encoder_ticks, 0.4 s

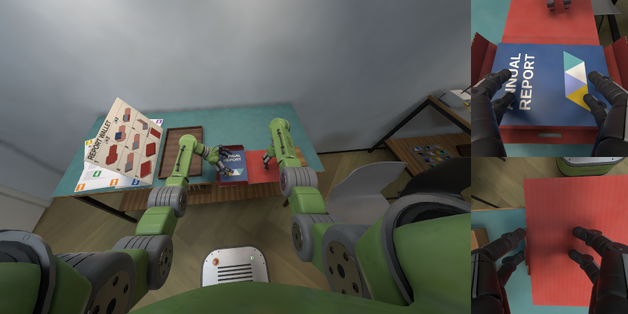R joints 6 22 40 24 37 -120 -54, 556 -265 23, -20 -4 -98, 1 100 -4, 62, tips 19 -39 146, 18 39 147, -18 36 147, -18 -43 147. L joints -3 17 36 29 76 -100 26, 580 -10 43, -1 -71 -71, -100 2 0, 104, tips 19 60 147, 18 -60 147, -18 -60 146, -18 60 147. Torso joints 725. Base. Head -5 55. Camera 103 -8 781, 57 -5 -82, -9 -100 0
2118,2297,2499,2325,2474,679,1431,62,19,-39,146,18,39,147,-18,36,147,-18,-43,147,2011,2247,2455,2375,2915,915,2349,104,19,60,147,18,-60,147,-18,-60,146,-18,60,147,725,0,0,2048,1991,2673

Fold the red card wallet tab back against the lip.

2123,2304,2493,2321,2475,679,1422,62,18,-39,146,18,40,147,-18,46,148,-18,-34,146,2010,2248,2444,2374,2910,926,2336,104,19,60,147,18,-60,147,-18,-63,146,-18,56,147,724,0,0,2048,1990,2673
